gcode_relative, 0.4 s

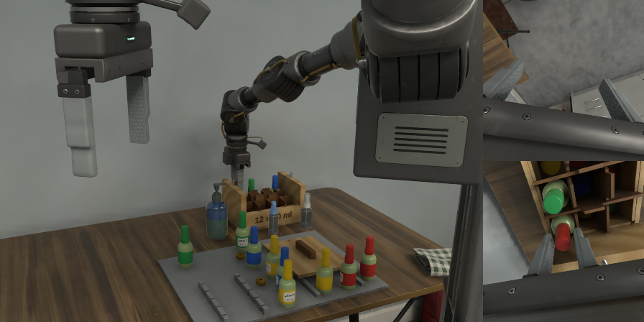R 507 -661 862, -1 0 -100, -60 80 1, 29. L 368 445 1300, 0 0 -100, 0 100 0, 110. Base. Camera 127 914 1441, 22 -93 -29, -97 -23 0

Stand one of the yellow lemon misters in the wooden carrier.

T1 G91 G1 X-2.6 Y3.3 Z28.4
